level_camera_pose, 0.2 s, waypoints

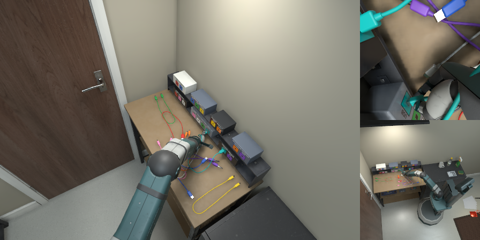R 169 919 685, 49 7 87, -14 99 0, 0, tips 9 43 121, 16 60 126, 6 45 63. Base. Camera 977, 2 76 65, 100 -3 0
R542730421549507587486599500000t500500500i500500500m500500500 B500500500

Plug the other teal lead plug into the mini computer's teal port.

R545729423549506587487599501000t511533481i509456473
